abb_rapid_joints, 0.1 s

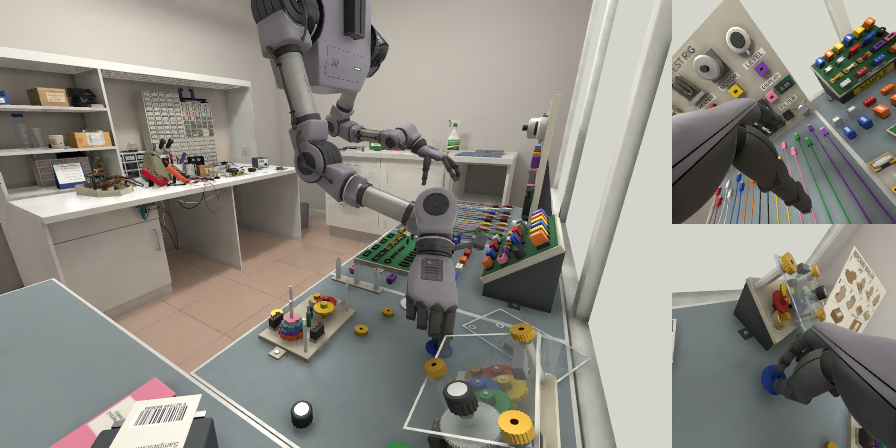R joints 11 1 64 -41 -67 86, 488 -382 47, 2 -5 -100, 30 -95 5, 0, tips 14 36 124, 21 58 125, 5 44 63, -12 42 56, -28 40 52. L joints -46 20 133 -4 -36 23, 290 320 190, 24 0 -97, -97 0 -24, 96, tips 15 12 123, 26 -105 124, 5 -106 125, -16 -106 122, -40 -102 103. Torso joints 575. Base. Camera 576 -824 391, -52 80 -31, 84 54 -1
T_ROB_R: MoveAbsJ [11.2,0.8,63.6,-40.9,-66.7,86.3], vmax, fine, tool0;
T_ROB_R: g_MoveTo 0.0;
T_ROB_R: Set_thumb [13.9,36.3,124.2];
T_ROB_R: Set_index [21.4,58.2,125.0];
T_ROB_R: Set_middle [5.0,44.2,63.4];
T_ROB_R: Set_ring [-11.7,41.7,56.2];
T_ROB_R: Set_little [-27.6,39.6,51.7];
T_ROB_L: MoveAbsJ [-46.3,20.4,132.6,-4.1,-35.9,23.4], vmax, fine, tool0;
T_ROB_L: g_MoveTo 96.0;
T_ROB_L: Set_thumb [15.0,12.0,123.1];
T_ROB_L: Set_index [25.9,-105.4,124.4];
T_ROB_L: Set_middle [5.0,-106.2,125.3];
T_ROB_L: Set_ring [-16.1,-106.3,121.7];
T_ROB_L: Set_little [-39.7,-102.0,103.2];
Set_torso [575.0];
Set_base [0.0,0.0,0.0];

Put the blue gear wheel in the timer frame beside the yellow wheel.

T_ROB_R: MoveAbsJ [2.1,1.8,78.3,-38.1,-68.7,78.9], vmax, fine, tool0;
T_ROB_R: Set_thumb [16.7,45.5,121.6];
T_ROB_R: Set_index [20.7,49.0,121.7];
T_ROB_R: Set_middle [5.0,44.4,63.2];
T_ROB_R: Set_ring [-11.6,41.9,55.8];
T_ROB_R: Set_little [-27.4,39.8,51.3];
T_ROB_L: MoveAbsJ [-46.3,20.3,132.6,-4.1,-35.9,23.3], vmax, fine, tool0;
Set_base [0.1,0.0,0.0];
